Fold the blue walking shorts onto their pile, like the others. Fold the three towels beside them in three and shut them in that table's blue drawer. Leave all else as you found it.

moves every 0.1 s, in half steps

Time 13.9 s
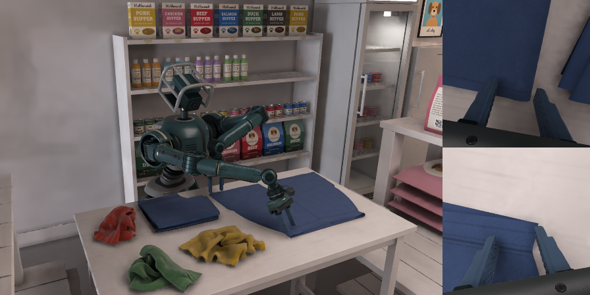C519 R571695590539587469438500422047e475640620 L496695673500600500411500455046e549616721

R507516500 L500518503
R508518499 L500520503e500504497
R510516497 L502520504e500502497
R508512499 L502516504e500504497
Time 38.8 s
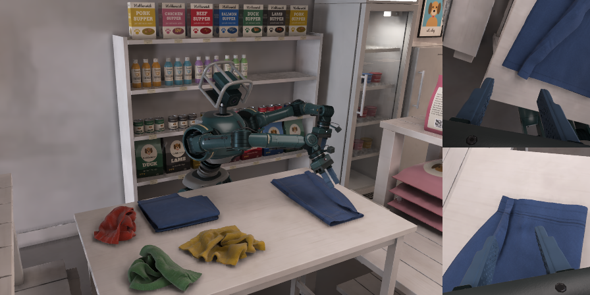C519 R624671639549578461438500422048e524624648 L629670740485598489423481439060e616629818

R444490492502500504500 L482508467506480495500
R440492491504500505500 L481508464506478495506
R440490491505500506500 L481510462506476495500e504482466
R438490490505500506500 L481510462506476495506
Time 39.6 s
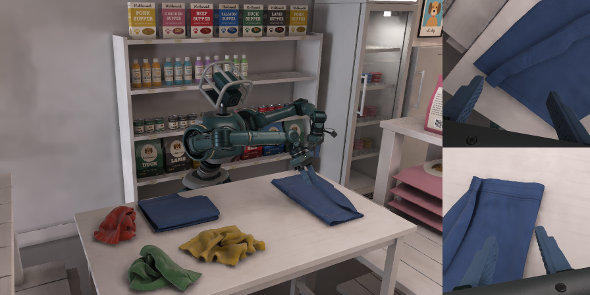C519 R600667636545582465438500422048e503620637 L621674725496600495447494415084e618624803

R450496491504500505500 L485514462506478495500
R451498490504500505500 L488514462506478495504
R454500489504500505500 L488512462505476496500
R455500490502500504500 L489512460502476497503
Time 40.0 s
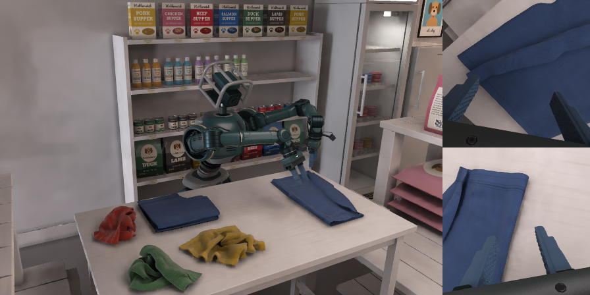C519 R590666634542585467438500422048e494619634 L618677717500600500462500407094e618623793

R457500489e460496491 L489514460501476498500e497492459
R457500489500500503500 L490514459500476500504e496492458
R458500490 L491512457498474499500
R458500490502500501500 L493514455498474499503
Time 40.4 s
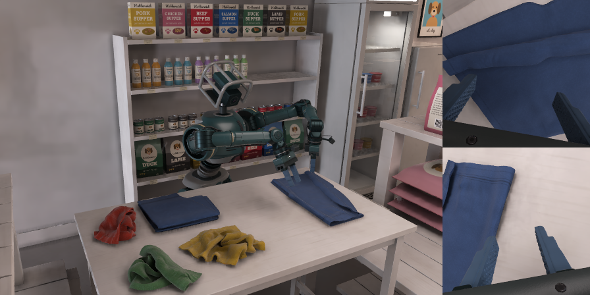C519 R581666632541585467438500422048e486619632 L616680708500600500480500402101e617621784

R459500488502500501500 L491516457500474500500
R461500489 L491516457500476500503
R465500490502500501500 L495516459498476499500
R465500490 L496518460498476499504
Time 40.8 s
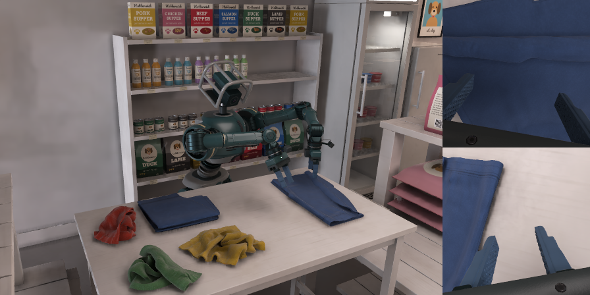C519 R573666629541586468438500421048e478621630 L614683699500600500498500400107e616623775

R468500490500500503500 L497522463500476500500
R471500489 L497524466500476500500
R475500490 L501528471498476499500
R477500491502500501500 L503534475498480499500
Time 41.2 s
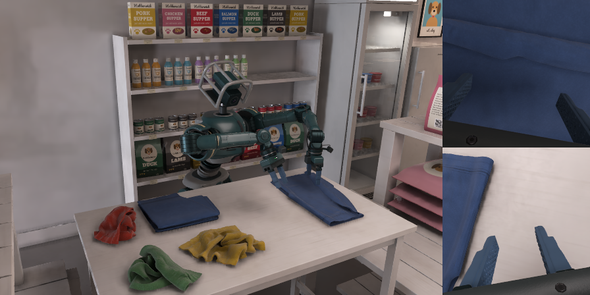C519 R566666627540586468438500421048e471622630 L614688692500600500516500401108e614625767

R483500493 L502542480
R487500493 L502546484
R492500494 L501542491500500500500
R493500495 L502530494
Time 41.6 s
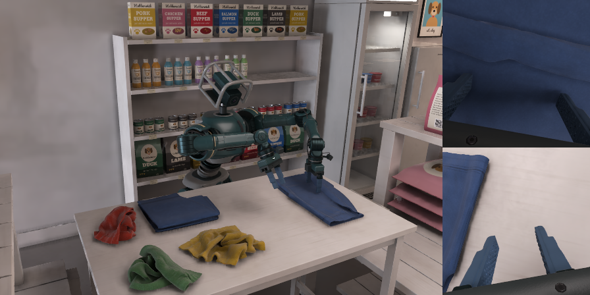C519 R564666626539587469438500421048e468623630 L614697690500600500519500402108e614630763

L502516497
hold
hold
hold
L504500501
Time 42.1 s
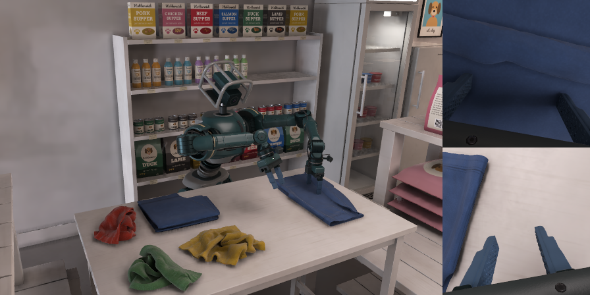C519 R564666626539587469438500421048e468624629 L615698689500600500518500402108e614631763

L509500501
L515502506
L521502508
L529502508
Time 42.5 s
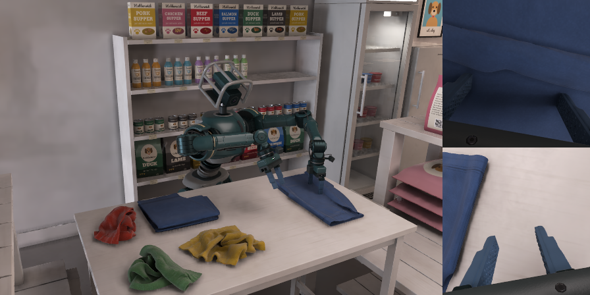C519 R564666626539587469438500421048e468624629 L617699690500600500518500402108e614631764

L530500509e501496506
L530500509
L531498508
L531500508
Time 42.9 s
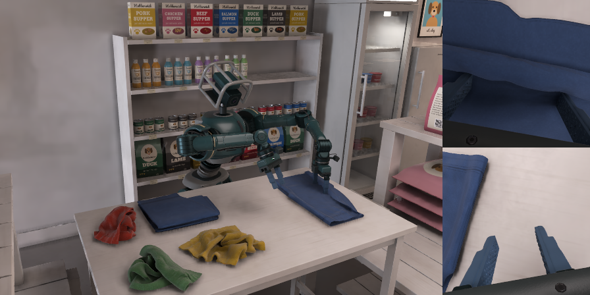C519 R564666626539587469438500421048e468624630 L624699692500600500518500402108e615631765

L533500509
L532500510
L532500510
L533500509
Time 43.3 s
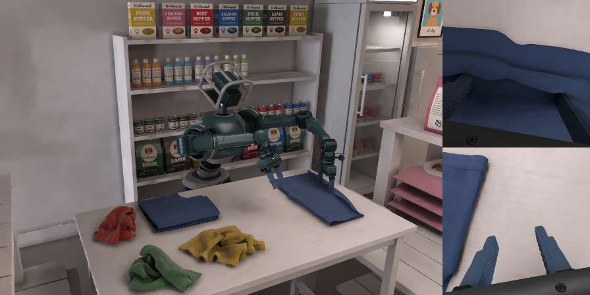C519 R564666626539587469438500421048e468624630 L631699693500600500518500402108e615633766

L531500508
L531500508
L531500508
L529500508
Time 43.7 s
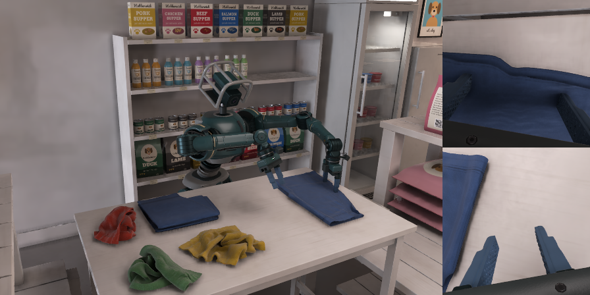C519 R564666626539587469438500421048e468624630 L638699695500600500518500402108e616634766

L529500508
L531496508
L533492509
L531488508
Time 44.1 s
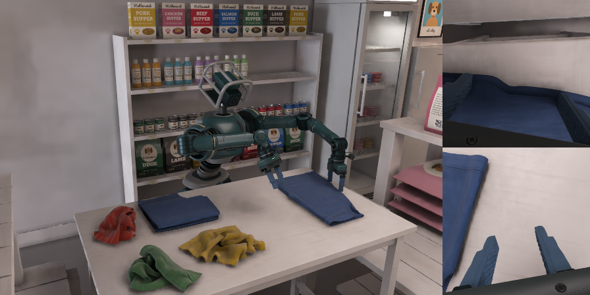C519 R564666626539587469438500421048e468624630 L644698696500600500518500402108e616635766

L527484507
L518480506
L510478503
L506476502
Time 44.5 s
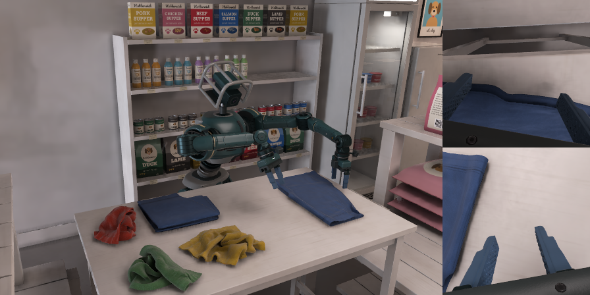C519 R564666626539587469438500421048e468624630 L648694697500600500518499402108e615634765

L503474502
L502472504
L502470504
L500466503
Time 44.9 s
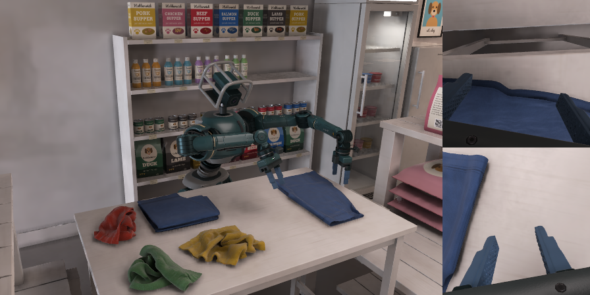C519 R564666626539587469438500421048e468624630 L649688698500600500518500402108e615632765

L500466503
L499466504
L499470504
L498476503
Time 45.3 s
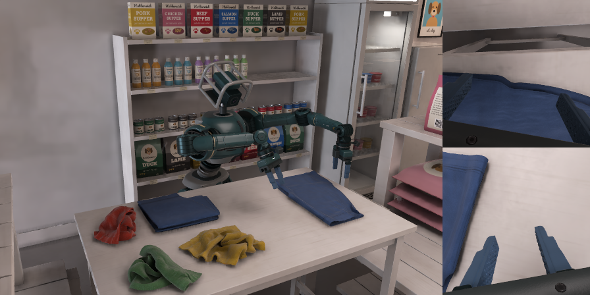C519 R564666626539587469438500421048e468624630 L649681699500600499518499402108e614628766

L498484503
L499490502
hold
hold
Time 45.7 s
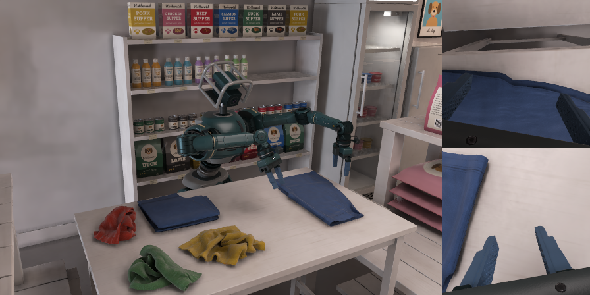C519 R564666626539587469438500421048e468624630 L648679699500600500518500402108e614627766

hold
B501502497
B503508488
B506517477
B508524467
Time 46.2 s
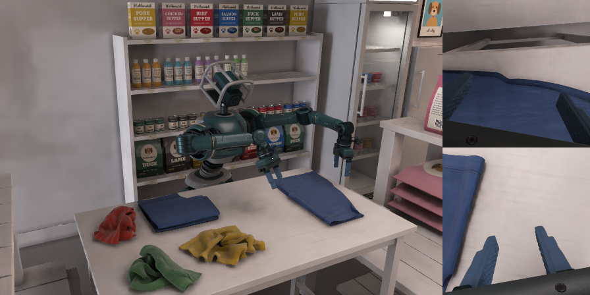C519 R562666626538587468436500424048e467624632 L649679696500600500515500401108e617627764

B510528462
B510527462
B508523468
B505515479
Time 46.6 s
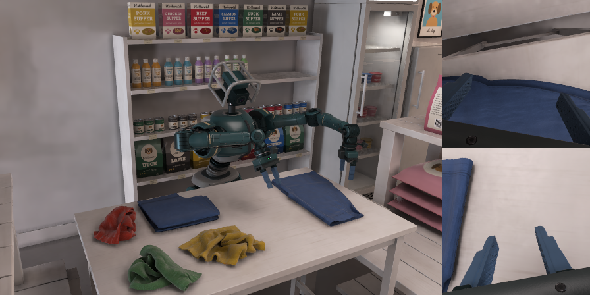C519 R558666626535587464428500431048e464624643 L652679687500600500504500400108e628627758

B502506491
B500501498
B500500499
B501502498
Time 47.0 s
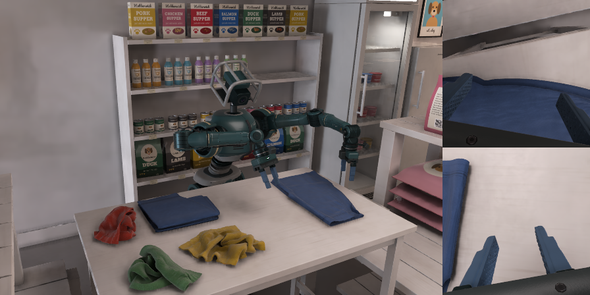C519 R557666626534587463427500432048e463624644 L652679685500600500503500400108e629627757

B501503496
B501504494
B502505493
B502506492
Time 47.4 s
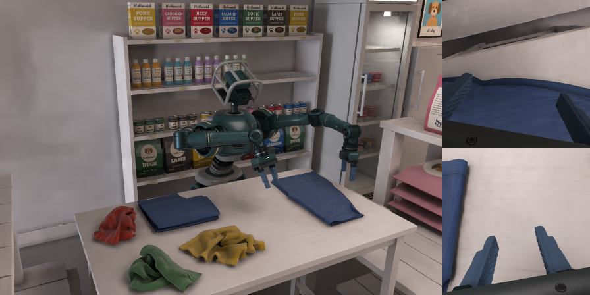C519 R556666626533587463426500433048e463624646 L653679684500600500501500400108e630627756

B502507491
B502508490
B503508489
B503508489
